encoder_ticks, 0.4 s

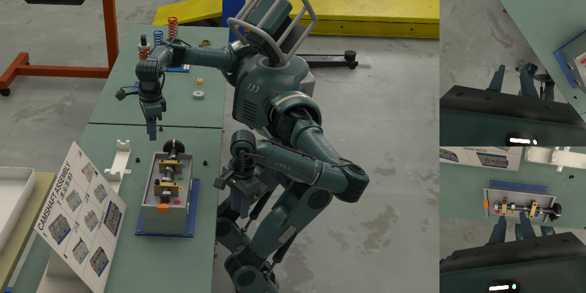R joints 108 -10 -82 55 -78 103 -111, 463 107 305, 1 0 -100, -1 -100 0, 29. L joints 103 97 -80 118 100 -111 39, 298 451 242, 0 0 -100, 30 -96 0, 33. Torso joints 326. Base. Camera 727 1570 1229, -26 -79 -55, -95 30 2
3282,1934,1110,2679,1165,3224,782,29,3218,3151,1139,3386,3183,788,2497,33,326,0,0,2048

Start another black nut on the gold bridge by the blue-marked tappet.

3403,2055,1047,2730,1303,3252,748,29,3218,3151,1139,3386,3183,788,2497,33,326,0,0,2048
